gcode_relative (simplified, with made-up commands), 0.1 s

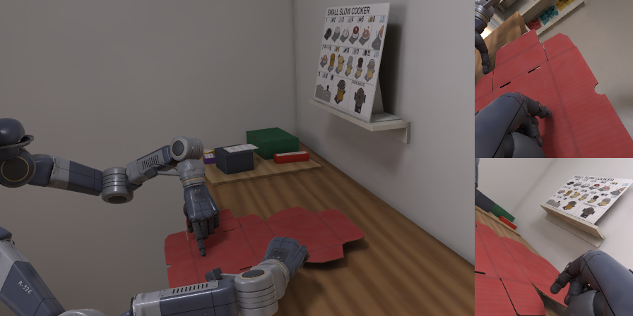R 695 -178 897, 36 58 -73, 40 61 68, 22, tips 15 21 124, 15 73 125, 6 44 75, -10 40 66, -21 39 60. L 528 61 879, -2 13 -99, -16 98 13, 71, tips 15 12 123, 16 -104 124, 6 -43 75, -10 -40 66, -21 -39 59. Base. Camera 445 -1094 1421, 17 95 -28, 98 -19 -6

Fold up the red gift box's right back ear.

T1 G91 G1 X0.7 Y4.3 Z-1.0 A0.3 B0.1 C0.7 S22.3
T2 G91 G1 X0.0 Y0.0 Z0.0 A0.0 B0.0 C0.0 S71.8
T2 M100 (index) -0.9 -2.0 -0.4
